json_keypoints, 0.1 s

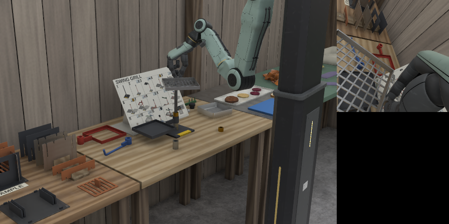R 521 -46 315, 3 -5 -100, 75 66 -1, 0, tips 18 45 148, 22 64 150, 8 54 76, -14 55 135. Base. Camera -789 1688 887, 58 -74 -33, -79 -62 0
{"arm": {"points": [517.1, -39.5, 434.3, 513.0, -52.4, 314.7, 528.1, -39.3, 314.4], "thumb": [17.7, 44.5, 147.6], "index": [22.1, 64.4, 149.9], "middle": [8.0, 54.0, 75.5], "ring": [-14.4, 54.8, 134.9]}, "base": [0.0, 0.0, 0.000]}

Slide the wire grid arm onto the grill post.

{"arm": {"points": [516.5, -42.3, 413.3, 511.6, -53.8, 293.6, 526.2, -39.9, 293.3], "thumb": [23.8, 80.1, 130.4], "index": [30.2, 27.9, 128.8], "middle": [7.9, 53.5, 76.2], "ring": [-14.5, 56.3, 136.3]}}
